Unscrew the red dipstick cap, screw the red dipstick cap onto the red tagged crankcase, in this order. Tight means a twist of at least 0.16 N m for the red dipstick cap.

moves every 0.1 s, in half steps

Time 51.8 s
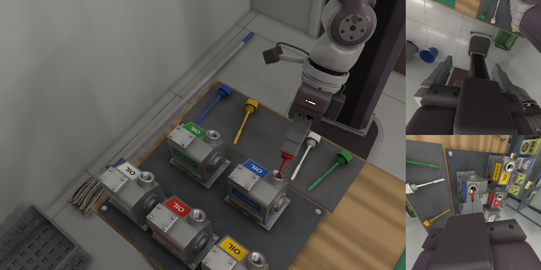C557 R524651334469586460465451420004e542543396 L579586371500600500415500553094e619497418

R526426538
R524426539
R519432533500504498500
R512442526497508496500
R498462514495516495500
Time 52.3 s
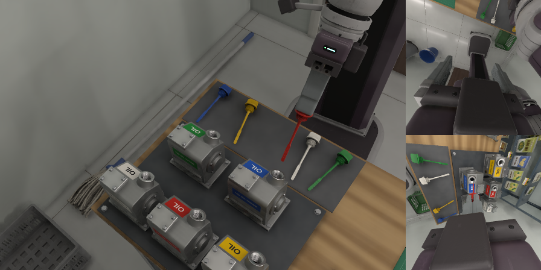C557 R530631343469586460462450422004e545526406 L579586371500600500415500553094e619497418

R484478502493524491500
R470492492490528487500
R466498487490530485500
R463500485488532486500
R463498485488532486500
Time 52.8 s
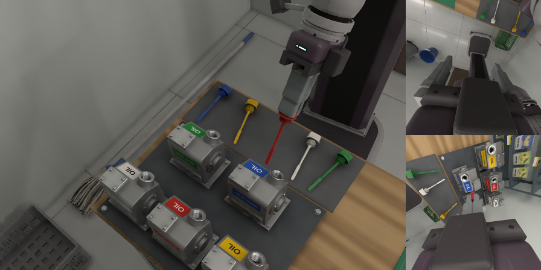C557 R522630339469587461437450441004e541525406 L579586371500600500415500553094e619497418

R465500485488532486500
R466500487488532486500
R465498485488532488500
R465498485488532488500
R463500485488532486500
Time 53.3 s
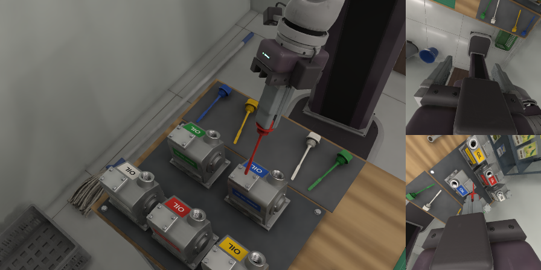C557 R512630335469587461416455468004e535528404 L579586371500600500415500553094e619497418

R465500485488532486500
R466500487488532488500
R466500487488530488500
R465500485488532486500
R465500485488532486500
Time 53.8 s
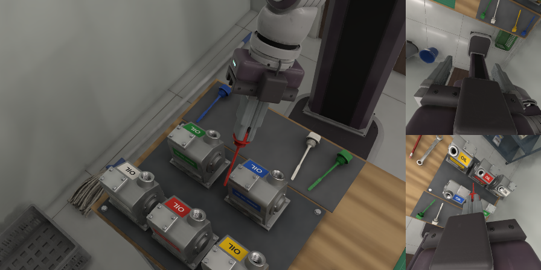C557 R503631330469587461406466499004e530532402 L579586371500600500415500553094e619497418

R463498485486532488500
R465500485488530488500
R467504485488528488500
R471510484490524489500
R477514485493516493500
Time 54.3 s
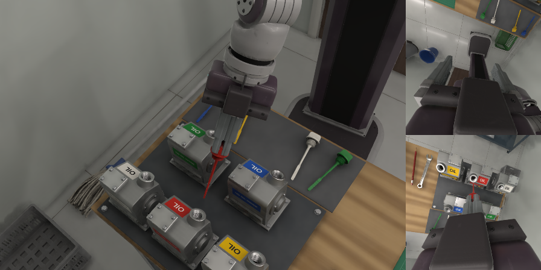C557 R495632326469587461406477524004e525537400 L579586371500600500415500553094e619497418

R484518490
R491512495498502500500
R498506498
hold
hold
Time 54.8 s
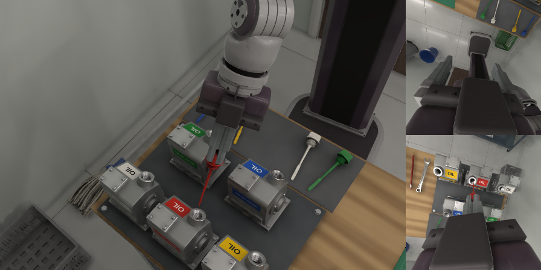C557 R493636324469586461406478527004e523541399 L579586371500600500415500553094e619497418

hold
hold
R500500500
R500502498
R497512492
R494526485
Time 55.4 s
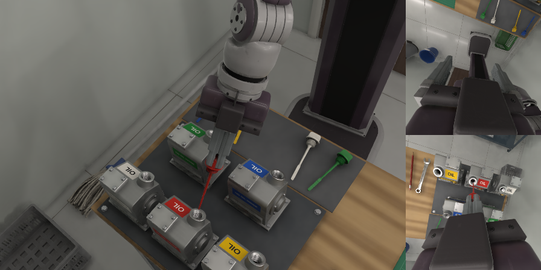C557 R492638322469587461406478527004e523543398 L579586371500600500415500553094e619497418

R486540478
R480552475
R478558473
R478554477
R483544482498500500500
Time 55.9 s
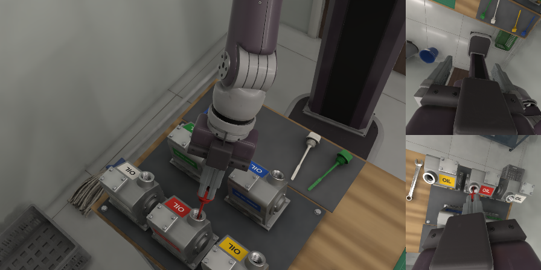C557 R488651316469587461406478527004e520560393 L579586371500600500415500553094e619497418

R488532486
R493518493
R495506497
hold
R500498502
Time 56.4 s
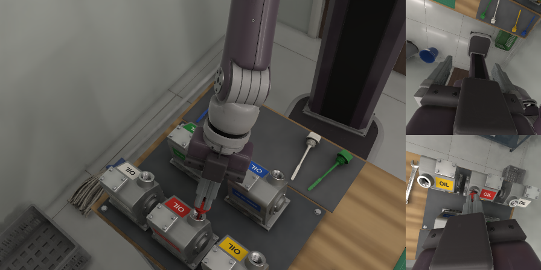C557 R486656313469587461406478527004e519568393 L579586371500600500415500553094e619497418

hold
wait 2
R498504502
R494510501
R492512499
R494512499
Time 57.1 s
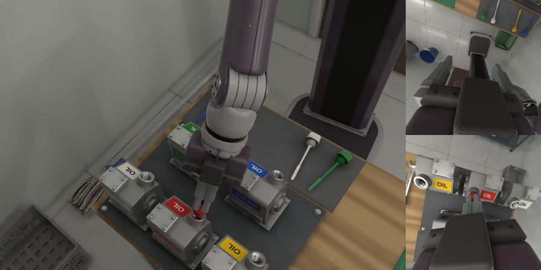C557 R485658313469587461406478527004e519571393 L579586371500600500415500553094e619497418

R496510499
R498508498498504498500
R498504498491518491500
R498502498485540482500
R500502498476564473500
